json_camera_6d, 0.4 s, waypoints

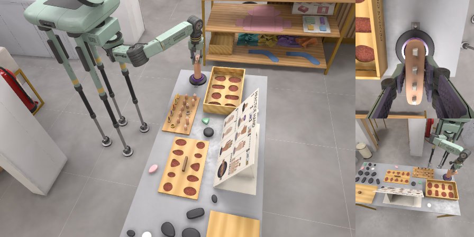R 119 -358 1576, 10 65 75, -97 -11 22, 28. Base. Camera 1125, -10 -65 -75
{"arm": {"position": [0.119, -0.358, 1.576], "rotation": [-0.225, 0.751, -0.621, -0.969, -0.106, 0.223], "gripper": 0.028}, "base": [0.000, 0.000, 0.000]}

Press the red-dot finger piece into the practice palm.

{"arm": {"position": [0.119, -0.358, 1.576], "rotation": [-0.235, 0.751, -0.617, -0.967, -0.116, 0.227], "gripper": 0.040}, "base": [0.000, 0.000, 0.000]}
